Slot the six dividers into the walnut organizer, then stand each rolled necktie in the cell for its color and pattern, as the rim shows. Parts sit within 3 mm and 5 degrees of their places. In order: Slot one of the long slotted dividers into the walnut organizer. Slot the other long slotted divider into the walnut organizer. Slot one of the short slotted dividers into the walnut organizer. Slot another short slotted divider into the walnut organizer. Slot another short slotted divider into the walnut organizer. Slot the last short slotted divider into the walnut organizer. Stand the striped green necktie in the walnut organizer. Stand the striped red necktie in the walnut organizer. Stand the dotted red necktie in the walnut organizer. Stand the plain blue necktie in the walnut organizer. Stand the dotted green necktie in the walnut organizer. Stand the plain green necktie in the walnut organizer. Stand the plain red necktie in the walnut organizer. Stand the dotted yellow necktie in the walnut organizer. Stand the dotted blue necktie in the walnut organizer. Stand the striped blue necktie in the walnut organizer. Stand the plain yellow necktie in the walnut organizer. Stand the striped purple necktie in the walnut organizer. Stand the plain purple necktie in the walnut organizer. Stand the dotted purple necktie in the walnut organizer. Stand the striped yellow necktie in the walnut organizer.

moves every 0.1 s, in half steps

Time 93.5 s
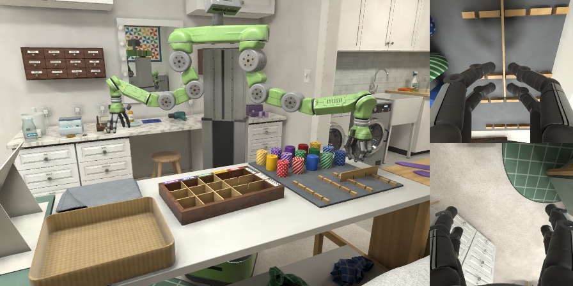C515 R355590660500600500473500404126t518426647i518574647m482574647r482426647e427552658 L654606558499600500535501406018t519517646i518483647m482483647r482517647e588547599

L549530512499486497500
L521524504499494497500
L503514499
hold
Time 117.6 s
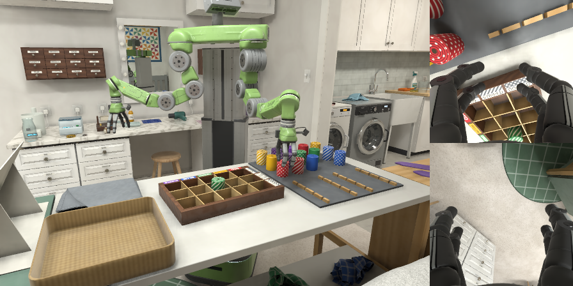C515 R354590660500600500472500404126t518426647i518574647m482574647r482426647e427552658 L567601538499600500505500400051t519533646i518467646m482466647r482534647e548555611

L591500525499514497500
L568498517501510498500
L543500511501508498500
L520498506
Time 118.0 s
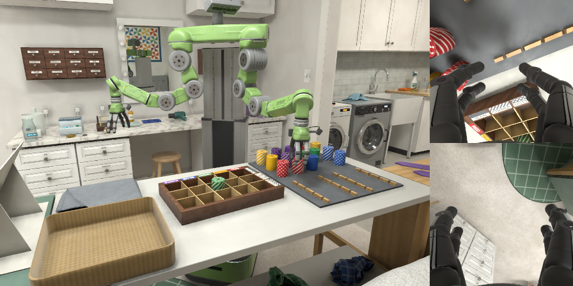C515 R354590660500600500472500404126t518426647i518574647m482574647r482426647e427552658 L582601542499600500496500400051t519533646i518467646m482466647r482534647e551553611

hold
hold
hold
L502500501
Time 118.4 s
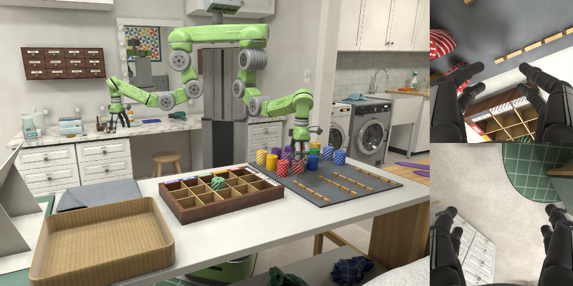C515 R354590660500600500472500404126t518426647i518574647m482574647r482426647e427552658 L582601542500600500496500400051t519533646i518467646m482466647r482534647e551553611

B500500501
B502496508
B506489521
B510480537
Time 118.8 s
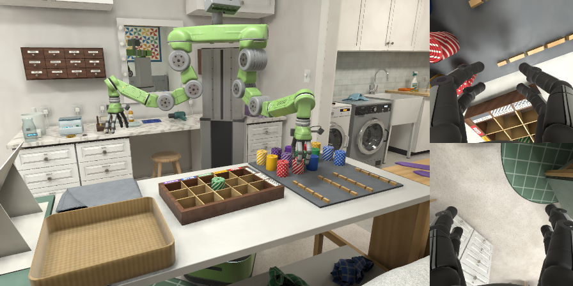C515 R352590654499600500476500403126t518426647i518574647m482574647r482426647e425552656 L585602545500600500500500400051t519533646i518467646m482466647r482534647e550553612

B514473551
B518468561
B522465569
B525462575
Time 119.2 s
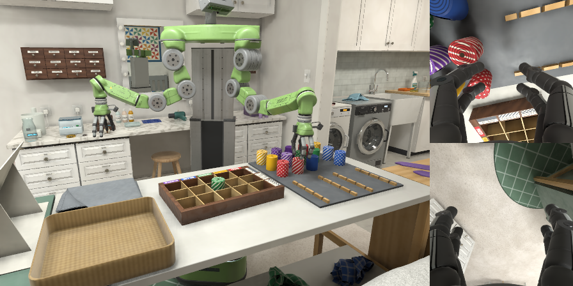C515 R343588626499600499495499400126t518426647i518574647m482574647r482426647e412552640 L591601561499600499519499402051t519533646i518467646m482466647r482534647e544553618

R483516481503500497500 B523462574
B521464570
B518468563
B514473553
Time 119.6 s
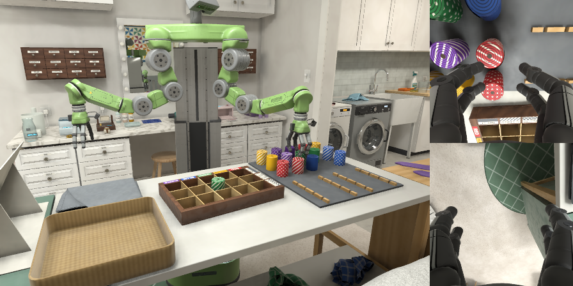C515 R334591586501600501515501401126t518426647i518574647m482574647r482426647e400552615 L590601572501600500538500407051t519533646i518467646m482466647r482534647e535553621

B510480540
B506488527
hold
hold
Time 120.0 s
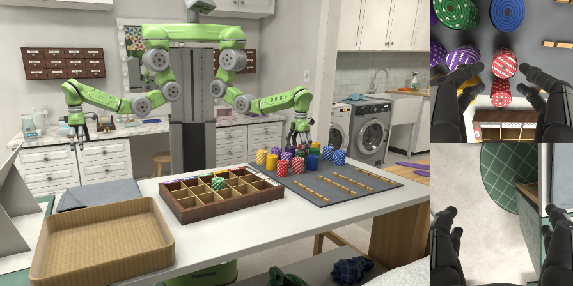C515 R336589576500600500521500402126t518426647i518574647m482574647r482426647e398552606 L593601580500600500544500410051t519533646i518467646m482466647r482534647e532553624

hold
hold
hold
hold
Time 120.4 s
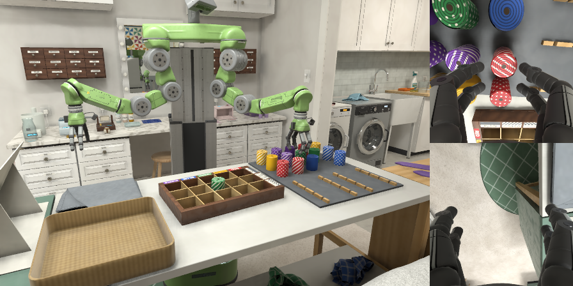C515 R335589576500600500521500402126t518426647i518574647m482574647r482426647e398552606 L592601579500600500544500410051t519533646i518467646m482466647r482534647e531553624

hold
hold
hold
L502512495
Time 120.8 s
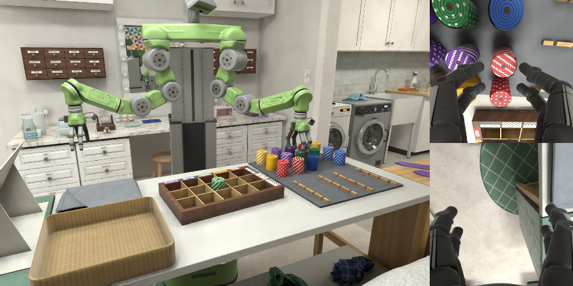C515 R335589576500600500521500402126t518426647i518574647m482574647r482426647e398552606 L592601579500600500544500410051t519533646i518467646m482466647r482534647e531553624

R495504496 L505522493
L505526493
L502520495500498500500
hold
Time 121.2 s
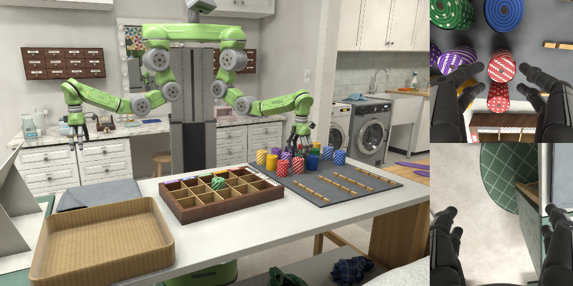C515 R335589576500600500521500402126t518426647i518574647m482574647r482426647e397552606 L593605578500600500544500410051t519533646i518467646m482466647r482534647e532555623

hold
hold
hold
L498504497
L498514497
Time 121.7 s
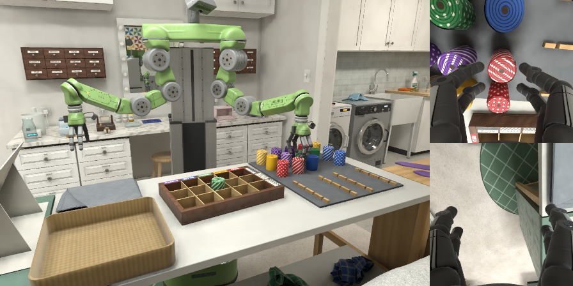C515 R335589576500600500521500402126t518426647i518574647m482574647r482426647e398552606 L593605579500600500544500410051t519533646i518467646m482466647r482534647e532555623

L498534497
L500542496
L500538496501500497500
L498526497
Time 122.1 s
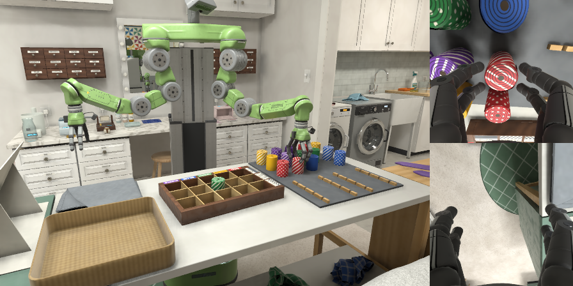C515 R335589576500600500521500402126t518426647i518574647m482574647r482426647e398552606 L593612578500600500544500410051t519533646i518467646m482466647r482534647e532558623

L496514498
hold
hold
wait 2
L498502497
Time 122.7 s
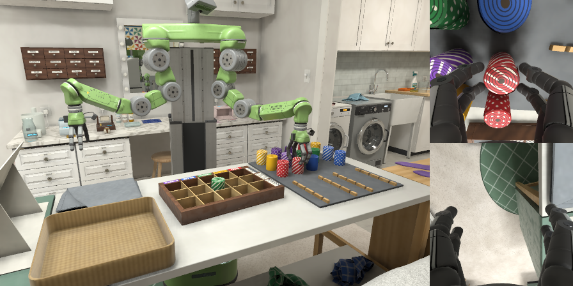C515 R335589576500600500521500402126t518426647i518574647m482574647r482426647e397552606 L593614578501600500544500410051t519533646i518467646m482466647r482534647e531559623

L496504493
hold
hold
hold
Lt500495500i500505500m500505500r500495500
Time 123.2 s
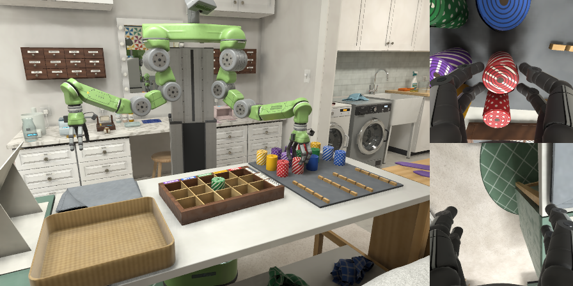C515 R335589576500600500521500402126t518426647i518574647m482574647r482426647e397552606 L593614578501600500544500410051t519533646i518467646m482466647r482534647e531559623

hold
Lt500495500m500505500r500495500
Lt500498500i500500501m500505500r500495500
Lt500501500i500499500m500506500r500494500
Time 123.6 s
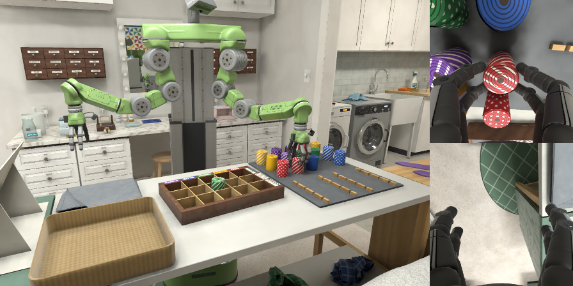C515 R335589576500600500521500402126t518426647i518574647m482574647r482426647e397552606 L593614578501600500544500410044t519529647i518469647m482472647r482527647e531559623

Lt500501500m500506500r500494500
Lm500501500r500498500
Lt500495499i500506499m500506498r500494498
Lt500491498i500512497m500511496r500489496
Lt500489497i500516496m500516495r500485495
L498488497t500492498i500512497m500513496r500488496
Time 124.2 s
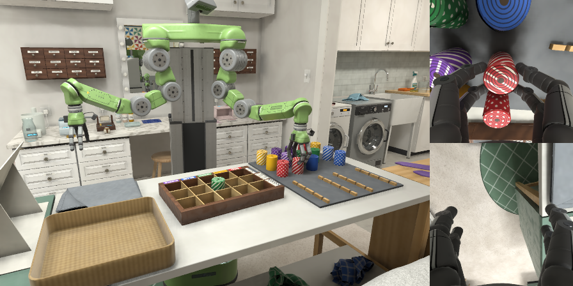C515 R335589576500600500521500402126t518426647i518574647m482574647r482426647e398552606 L593614578501600500544500410040t519527646i518472646m482475646r482524646e531559623

L498462497t500494499i500509499m500509498r500491498
L494434494
L488412491
L468414477t500494498i500509497m500510497r500489497
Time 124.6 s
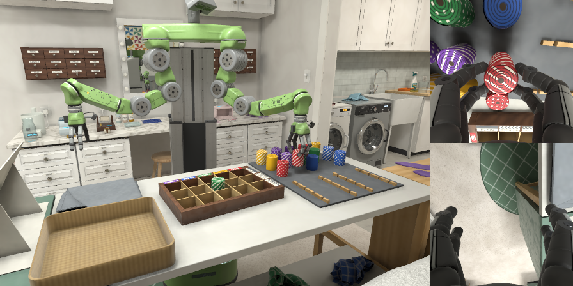C515 R335589576500600500521500402126t518426647i518574647m482574647r482426647e397552606 L592601577501600500544499410039t519527646i518472646m482476646r482524646e531554623

L436440456t500492498i500511497m500512497r500488497
L414472441i500512497m500513496r500487496
L405490434501500502500t500492498i500512497
L404500432
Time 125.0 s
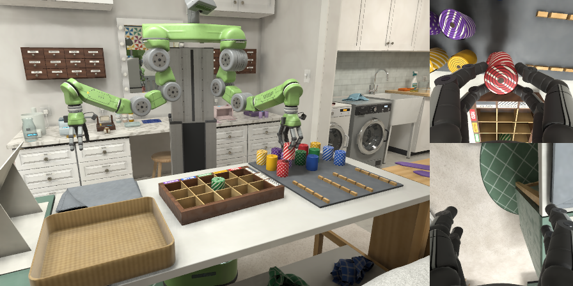C515 R335589576500600500521500402126t518426647i518574647m482574647r482426647e398552606 L579593569501600500544499410038t519526646i518473646m482476646r482523646e527551622

L404504435
L404504435
L404504435
L404504435
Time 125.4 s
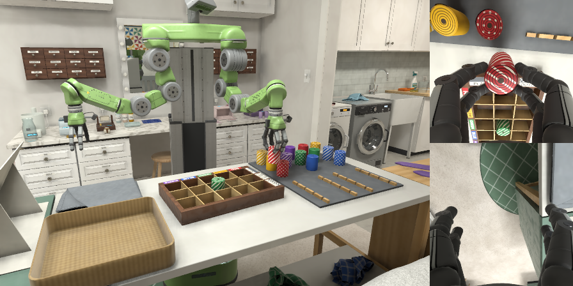C515 R335589576500600500521500402126t518426647i518574647m482574647r482426647e398552606 L556593554501600501544500410038t519526646i518473646m482476646r482523646e524552618

L404504435
L406508436
L412512437
L429518448
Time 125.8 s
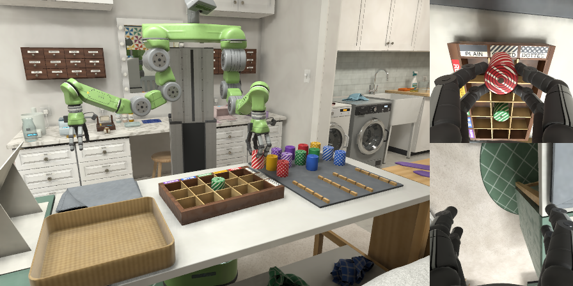C515 R335589576500600500521500402126t518426647i518574647m482574647r482426647e398552606 L536593541501600501544500410038t519526646i518473646m482476646r482523646e520553610

L456526467
L478524482
Lt500493498i500510497m500510497r500490497
Lt500495499i500508498m500508498r500492498
